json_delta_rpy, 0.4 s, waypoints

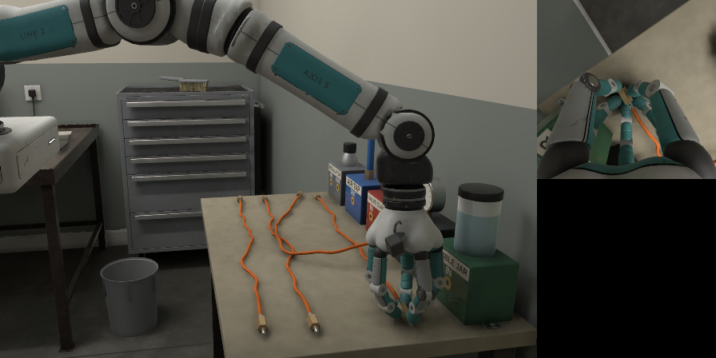R 725 -295 17, 0 -14 -99, -6 99 -14, 24, tips 0 -25 146, 15 -5 145, 10 14 145, -10 14 146, -15 -5 145. Base. Camera 410 -898 384, 18 95 -26, 98 -19 0

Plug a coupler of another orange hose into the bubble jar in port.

{"arm": {"position": {"x": 0.2, "y": 3.3, "z": 4.5}, "rotation": {"roll": -16.1, "pitch": -0.7, "yaw": 0.1}, "grip": 0.12, "thumb": {"thumb_x": 0.0, "thumb_y": 1.4, "thumb_z": -0.6}, "index": {"index_x": -1.3, "index_y": 0.5, "index_z": -0.7}, "middle": {"middle_x": -1.5, "middle_y": -1.6, "middle_z": -1.0}, "ring": {"ring_x": 1.9, "ring_y": -2.1, "ring_z": -1.2}, "little": {"little_x": -0.1, "little_y": 0.5, "little_z": -0.2}}, "base": {"forward": 0.2, "left": 0.0, "turn_left": 0.0}}
